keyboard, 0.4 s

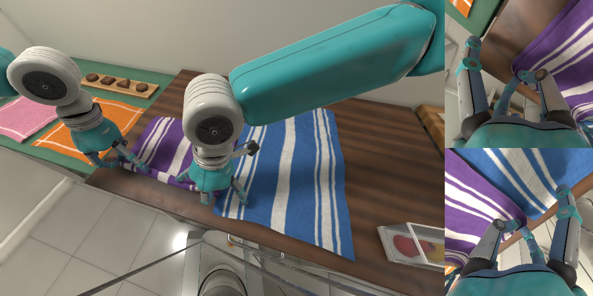R -23 336 110, -5 99 -13, -31 -14 -94, 0, tips 0 -4 122, 75 0 122, 0 9 122, -85 0 117. L -271 338 189, -3 99 -14, 30 14 94, 0, tips 0 6 121, 76 0 122, 0 -6 119, -85 0 117. Base. Head -1 56. Camera 1214, 0 83 56, 100 0 0

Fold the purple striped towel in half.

R> a11 f9 s36 k4 j1 L> a11 f10 s36 k3 j1
